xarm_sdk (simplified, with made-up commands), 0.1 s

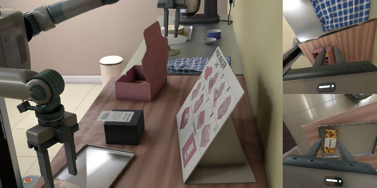R 612 -676 54, 0 0 -100, 39 92 0, 70. L 772 266 205, -6 -13 -99, 99 -12 -4, 36. Base. Camera 1027 -1434 619, -22 90 -38, 98 21 -6
right.set_servo_cartesian([611.9, -676.0, 53.6, 179.9, 0.1, 157.3])
right.set_gripper_position(468)
left.set_servo_cartesian([771.9, 266.0, 205.1, -177.7, 8.0, 83.2])
left.set_gripper_position(236)
base.move(0.0, 0.0, 0.0)

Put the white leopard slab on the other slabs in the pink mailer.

right.set_servo_cartesian([612.6, -673.4, 54.0, 179.9, 0.1, 157.4])
left.set_servo_cartesian([771.9, 266.3, 205.1, -177.7, 8.1, 83.2])
